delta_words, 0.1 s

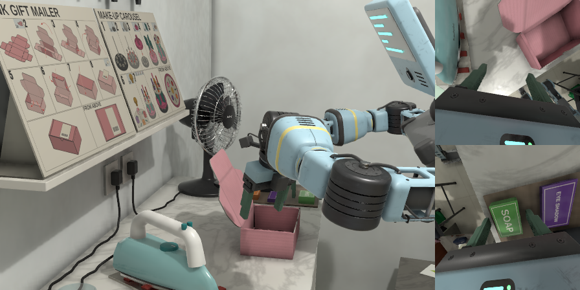R 298 532 1830, 1 100 0, -98 0 20, 75. L 105 401 1265, -15 94 30, 84 -3 54, 85. Base. Camera 558, 0 20 98, 100 -1 0

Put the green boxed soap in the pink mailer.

R down 5 tipaway 0 L right 0 B500500500
